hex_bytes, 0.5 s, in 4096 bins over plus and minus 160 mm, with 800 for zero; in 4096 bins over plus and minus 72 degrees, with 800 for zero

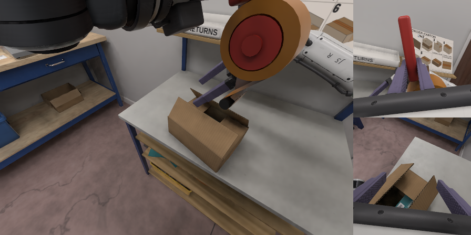R 85 277 404, -65 74 17, 25 0 97, 128. L 98 0 285, 73 0 69, 63 -41 -66, 22. Base. Head 3 46. Camera 1295, 0 72 70, 100 0 0

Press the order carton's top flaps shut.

675874AC087E80177D1FA8047F8801800800800FFA800800800800800
